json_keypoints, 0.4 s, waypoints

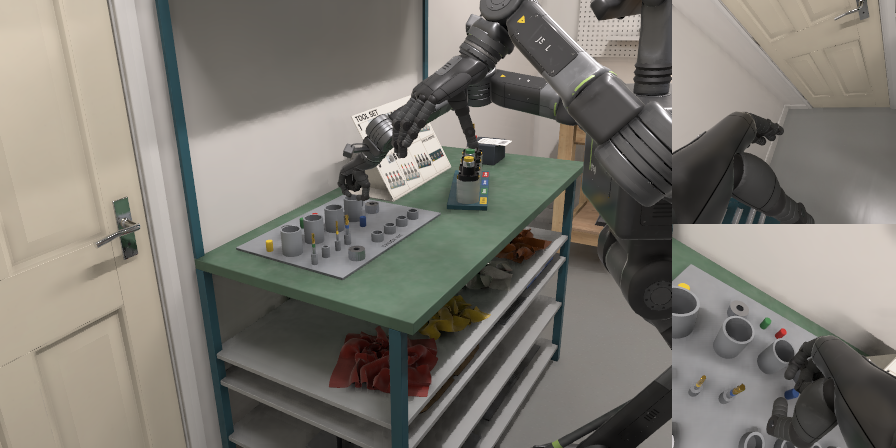R 604 -304 120, 0 -1 -100, 73 -68 0, 13, tips 17 27 106, 17 67 108, 6 43 74, -10 40 66, -21 39 60. L 408 293 422, 0 0 -100, -97 -25 0, 96, tips 15 12 123, 21 -106 124, 4 -106 125, -13 -107 122, -28 -104 102. Base. Camera 437 1245 668, 13 -92 -37, -99 -12 -5
{"right": {"points": [604.7, -302.9, 239.7, 592.0, -292.4, 119.7, 616.3, -315.0, 119.8], "thumb": [17.3, 26.9, 106.4], "index": [17.4, 66.7, 107.8], "middle": [6.5, 43.5, 74.0], "ring": [-9.8, 40.5, 65.8], "little": [-21.0, 38.7, 59.9]}, "left": {"points": [407.7, 292.4, 541.7, 351.6, 278.4, 421.7, 464.0, 307.1, 421.8], "thumb": [15.1, 12.0, 123.1], "index": [21.1, -105.7, 124.2], "middle": [4.0, -106.2, 125.3], "ring": [-12.5, -106.9, 121.5], "little": [-28.1, -104.4, 102.2]}, "base": [0.0, 0.0, 0.000]}

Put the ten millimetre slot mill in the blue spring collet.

{"right": {"points": [625.7, -267.5, 224.4, 613.5, -256.6, 104.4, 638.3, -279.5, 104.5], "thumb": [17.3, 26.2, 106.2], "middle": [6.5, 43.5, 74.1], "ring": [-9.9, 40.8, 65.1], "little": [-20.8, 38.6, 59.9]}, "left": {"points": [406.8, 293.6, 541.6, 351.1, 279.8, 421.3, 463.8, 307.4, 421.9]}, "base": [0.5, 0.7, 0.000]}
